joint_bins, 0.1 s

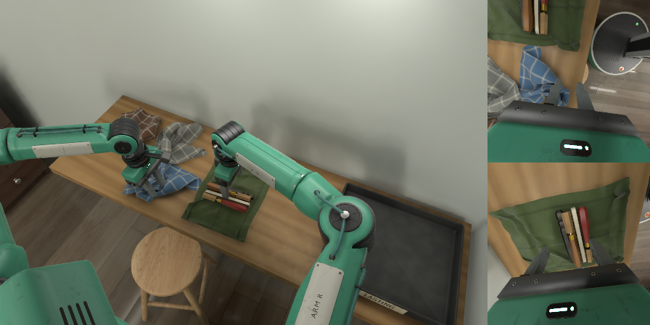R joints 100 2 -105 74 -77 80 -22, 619 87 70, 1 -1 -100, -100 -3 -1, 82. L joints 104 64 -102 120 102 -77 -35, 489 267 102, 0 -21 -98, -100 0 0, 31. Torso joints 580. Base. Camera 133 -191 927, 53 26 -80, 44 -90 0

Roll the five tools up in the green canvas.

126 128 127 131 126 126 127 191 128 128 128 128 128 128 128 71 128 128 128 128
